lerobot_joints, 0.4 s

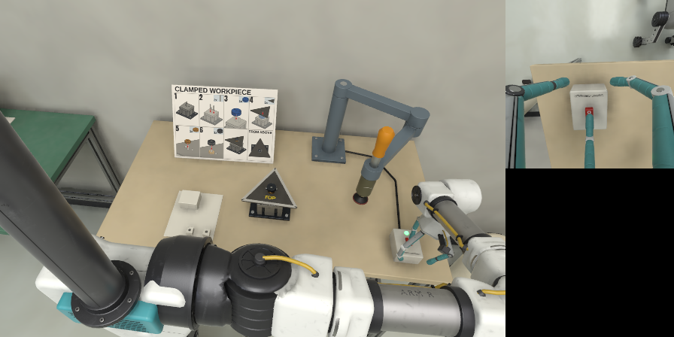R joints 72 94 -95 100 87 -67 -52, 359 -656 84, -1 1 -100, 53 85 0, 79, tips 0 -46 200, 40 23 200, -40 23 199. Torso joints 485. Base. Camera -166 -232 1016, 65 9 -75, 13 -99 -1
{"j1.pos": 71.7, "j2.pos": 93.9, "j3.pos": -94.8, "j4.pos": 99.7, "j5.pos": 87.2, "j6.pos": -67.5, "j7.pos": -51.7, "grip.pos": 45, "thumb_x.pos": 0.0, "thumb_y.pos": -46.1, "thumb_z.pos": 199.6, "index_x.pos": 40.2, "index_y.pos": 22.9, "index_z.pos": 199.5, "middle_x.pos": -40.0, "middle_y.pos": 22.9, "middle_z.pos": 199.3, "t1.pos": 484.8, "forward.pos": 0.0, "left.pos": 0.0, "turn_left.pos": 0.0}

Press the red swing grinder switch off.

{"j1.pos": 70.6, "j2.pos": 93.4, "j3.pos": -95.6, "j4.pos": 99.1, "j5.pos": 86.8, "j6.pos": -65.4, "j7.pos": -51.6, "grip.pos": 45, "thumb_x.pos": 0.0, "thumb_y.pos": -46.3, "thumb_z.pos": 199.6, "index_x.pos": 40.2, "index_y.pos": 22.8, "index_z.pos": 199.6, "middle_x.pos": -40.0, "middle_y.pos": 22.8, "middle_z.pos": 199.4, "t1.pos": 484.8, "forward.pos": 0.0, "left.pos": 0.0, "turn_left.pos": 0.0}
